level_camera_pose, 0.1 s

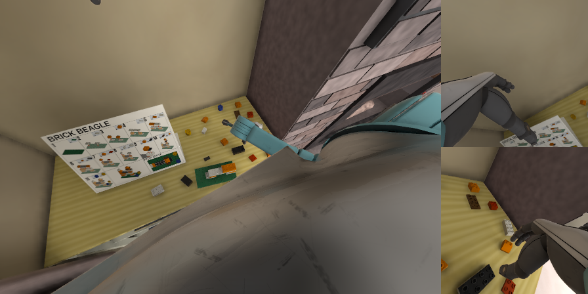R 144 614 374, 0 100 0, 75 1 66, 56, tips 15 11 124, 24 82 125, 7 82 125. L -235 94 375, 0 100 0, 53 0 -85, 96, tips 15 12 123, 21 -106 124, 4 -106 125. Base. Camera 1417, 0 88 47, 100 0 0
R536654344500600500575501566056t500500500i500500500m500500500 L441523344500600500553500415096t500500500i500500500m500500500 B500500500

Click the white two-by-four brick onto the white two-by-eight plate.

R542655352499600500589501546056
